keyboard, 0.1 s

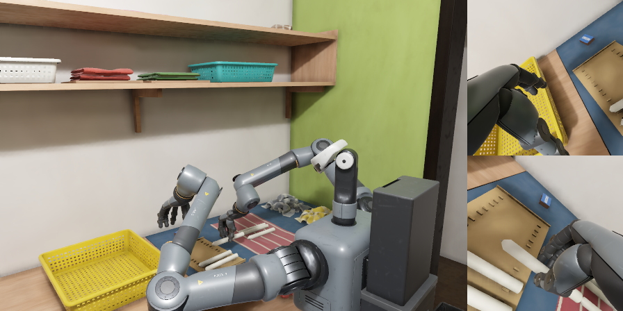R -34 596 1257, -1 100 1, -65 -1 76, 13, tips 17 32 123, 25 62 125, 6 62 125, -14 60 121. L -192 462 1059, 0 100 0, 69 0 -73, 96, tips 17 13 122, 29 -106 123, 6 -107 125, -18 -107 121. Base. Camera 663, 0 20 98, 100 2 0

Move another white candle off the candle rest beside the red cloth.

R> d14 w9 x13
